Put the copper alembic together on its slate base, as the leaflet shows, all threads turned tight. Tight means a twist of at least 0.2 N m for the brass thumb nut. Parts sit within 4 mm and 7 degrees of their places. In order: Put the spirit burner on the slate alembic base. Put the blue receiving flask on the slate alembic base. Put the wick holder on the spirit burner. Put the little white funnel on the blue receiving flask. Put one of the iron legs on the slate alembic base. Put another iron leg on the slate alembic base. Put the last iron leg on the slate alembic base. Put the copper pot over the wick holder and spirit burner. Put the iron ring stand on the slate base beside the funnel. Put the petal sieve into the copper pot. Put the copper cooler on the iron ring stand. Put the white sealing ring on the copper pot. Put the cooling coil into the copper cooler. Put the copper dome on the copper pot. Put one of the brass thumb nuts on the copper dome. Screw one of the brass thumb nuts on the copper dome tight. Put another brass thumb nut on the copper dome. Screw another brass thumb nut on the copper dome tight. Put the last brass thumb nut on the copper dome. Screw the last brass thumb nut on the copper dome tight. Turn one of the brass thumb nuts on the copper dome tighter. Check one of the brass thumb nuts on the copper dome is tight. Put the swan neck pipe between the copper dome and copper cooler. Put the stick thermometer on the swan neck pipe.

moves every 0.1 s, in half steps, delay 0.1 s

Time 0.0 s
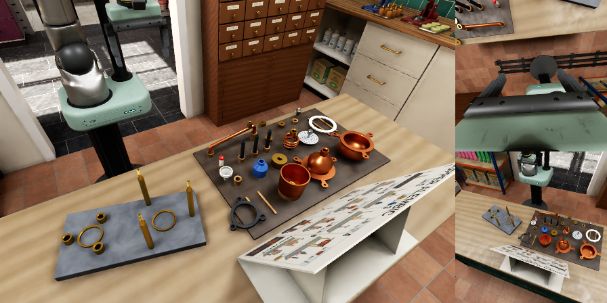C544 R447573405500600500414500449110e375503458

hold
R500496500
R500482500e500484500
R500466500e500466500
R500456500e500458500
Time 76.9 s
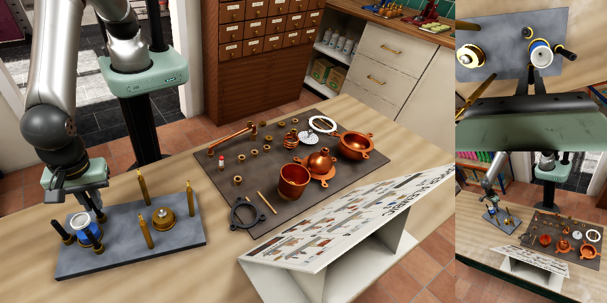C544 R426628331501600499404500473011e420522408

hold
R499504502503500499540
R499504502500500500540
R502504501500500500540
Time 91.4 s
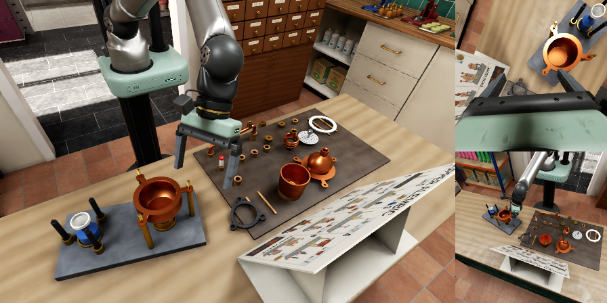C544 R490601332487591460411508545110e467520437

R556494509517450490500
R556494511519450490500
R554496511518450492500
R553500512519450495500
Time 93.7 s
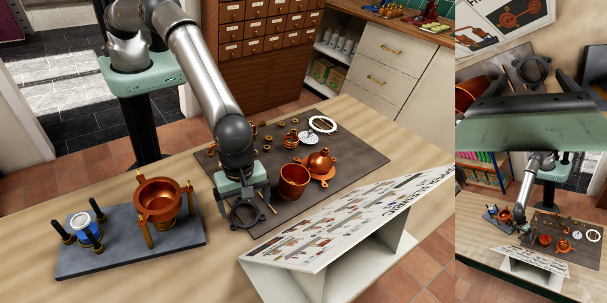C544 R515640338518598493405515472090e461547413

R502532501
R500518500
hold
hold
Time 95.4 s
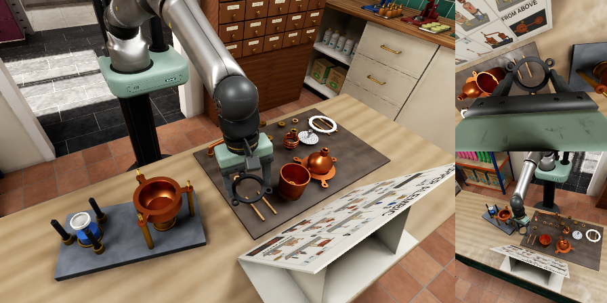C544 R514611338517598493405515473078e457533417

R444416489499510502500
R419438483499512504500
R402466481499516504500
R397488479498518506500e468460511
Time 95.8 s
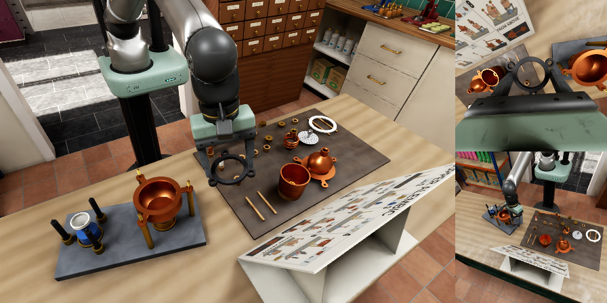C544 R497597334515598490402513482078e450522420

R392502479498518506500e471468508
R392506479496518505500
R390506478498518506500
R390506478498518506500
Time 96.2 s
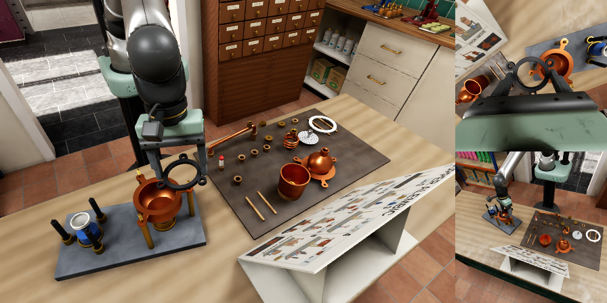C544 R473598329509599486400508496078e442515421

R392508479498518506500
R392508479498518506500
R390506478498518506500
R390508478500520506500
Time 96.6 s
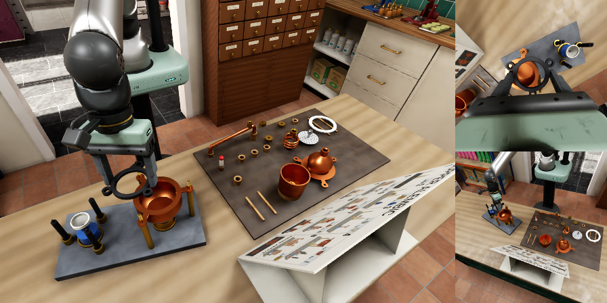C544 R449600325503599484401505510078e435513419

R392514479500520506500
R400524480498516506500
R420548486498512506500
R445568491499510504500
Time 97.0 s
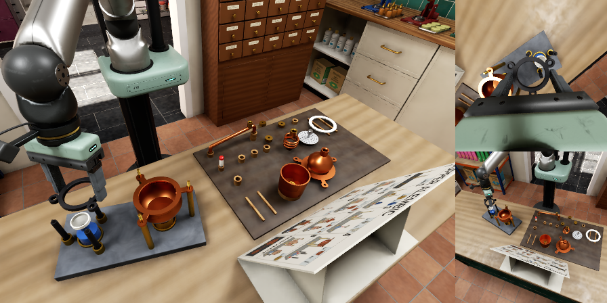C544 R427606320497599483403501522078e429516415

R474564496
R492542499
R502520501500500500500
hold
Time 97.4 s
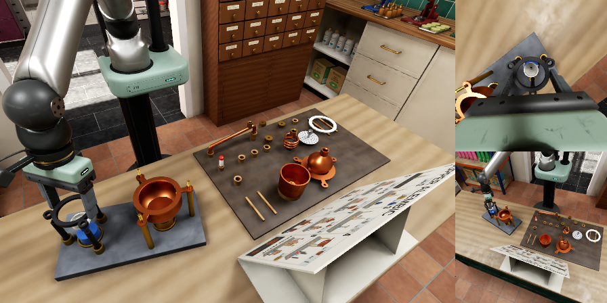C544 R423617320496598483403500525078e428520412

hold
hold
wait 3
R497510497
R496522494502500501500
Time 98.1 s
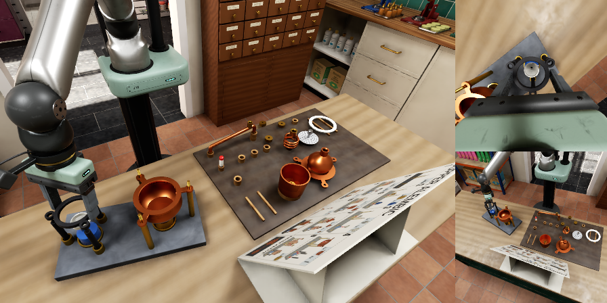C544 R424617320496598483403500525078e428520411

R497524497
R500518500
R499510502
hold
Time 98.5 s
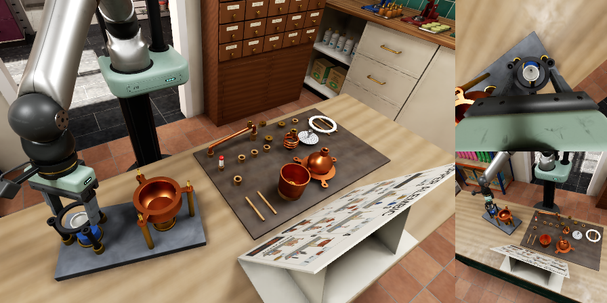C544 R423621319495599484403499525078e428523410

R500506500501500498500
hold
R500508500501500498510
hold
hold
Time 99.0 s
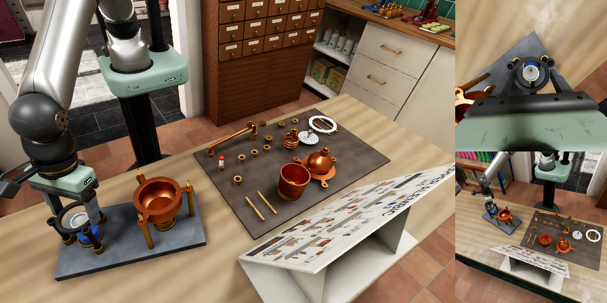C544 R423622319496599484403500525088e428523409

hold
R500494500
R500478500
R502456501
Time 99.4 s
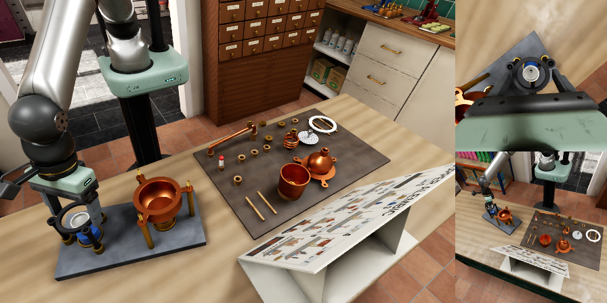C544 R423620319496599484403500525088e428522410

R509430506500498500500
R521414513500496500500
R545420528500492500500
R567440542500486500500
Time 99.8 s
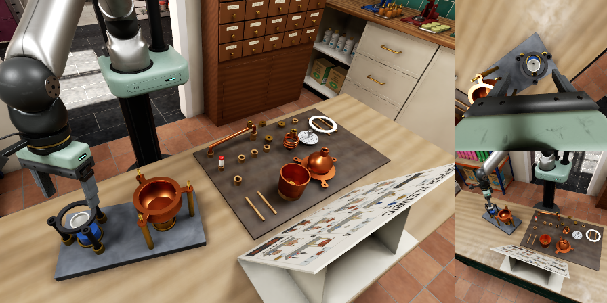C544 R428603323497599483402501521088e429513417

R583468552502484501500
R588492556502482501500
R591508558500482500500
R591512557500482500500
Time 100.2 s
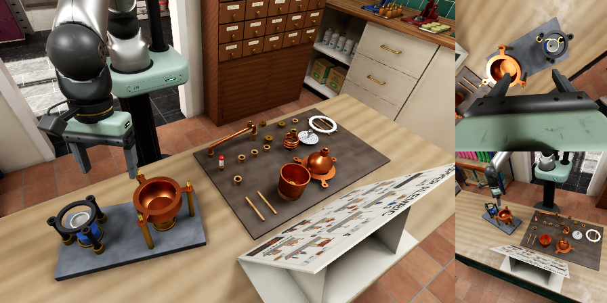C544 R448600335499599483400500508088e436506427

R593514558500482500500
R591516557500482500500
R591514558500482500500
R591514558500482500500
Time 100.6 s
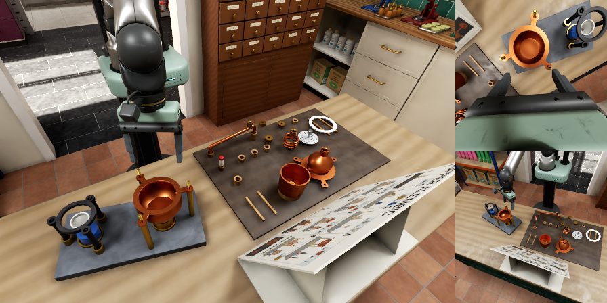C544 R468603348501599483400500494088e442503434

R591514557500482500500
R591514558500482500500
R591514558500480500500
R591516558500480500500
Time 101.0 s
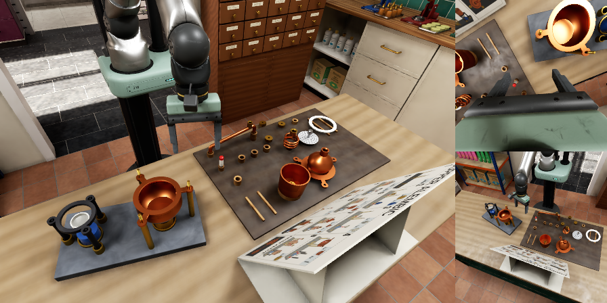C544 R489606361503599483402500479088e450503440

R591514558500482500500e540510524
R593514558500482500500e542512525
R593516558501482498500
R591514558501482498500
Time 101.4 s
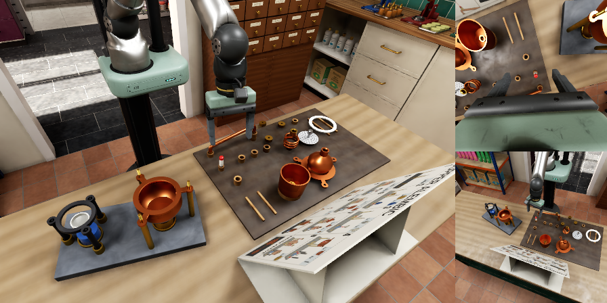C544 R510610374506599484406500466088e458505445

R591514558500482500500
R591516557500482500500
R591514557500482500500
R591514559500482500500
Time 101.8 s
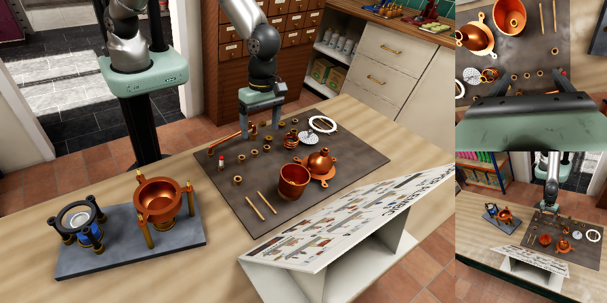C544 R530613387508599485412500453088e467510449

R593514558500482500500
R591514557501482498500
R591514558501480498500
R591514558500480500500
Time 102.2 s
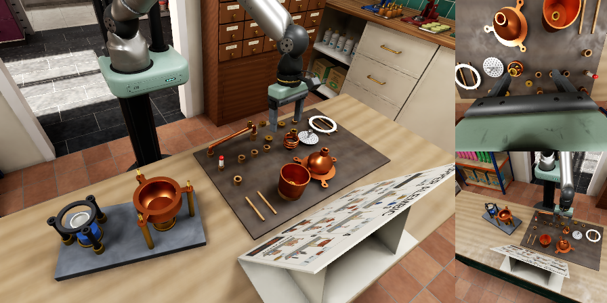C544 R551616400510599487420500440088e476518452

R591516557500482500500
R589518557500482500500
R575534549499484497500
R560552539499488497500
